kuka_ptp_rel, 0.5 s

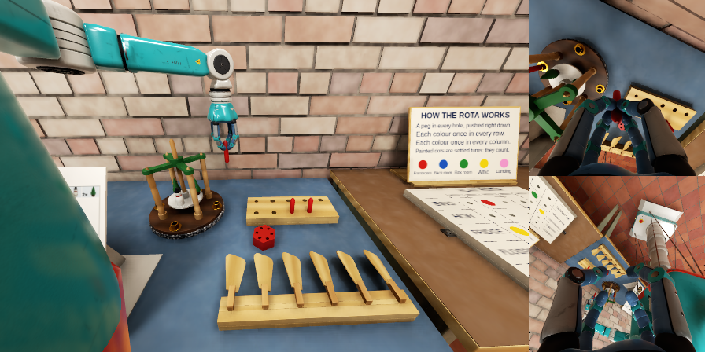R joints 81 107 -51 129 -46 79 77, 299 -299 1256, 11 40 -91, -87 48 11, 40, tips 0 -26 123, 27 0 123, 0 27 123, -27 0 123. L joints 33 80 -36 89 -96 86 38, 423 534 990, -1 0 -100, 91 42 -1, 8, tips 0 9 122, 9 0 122, 0 -12 123, -12 0 123. Torso joints 542. Base. Head 46 28. Camera 139 66 1165, 61 64 -47, 72 -70 0

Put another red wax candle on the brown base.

R: GRIP(39.8)
L: PTP_REL {A1 -13.28, A2 7.68, A3 2.61, A4 -6.18, A5 6.28, A6 -9.98, A7 -4.30}
L: GRIP(0.0)
L: SET_index({index_x 0.6, index_y -1.0, index_z 1.8})
L: SET_middle({middle_x -1.0, middle_y 0.2, middle_z -0.1})
L: SET_ring({ring_x 0.2, ring_y -1.0, ring_z -0.1})
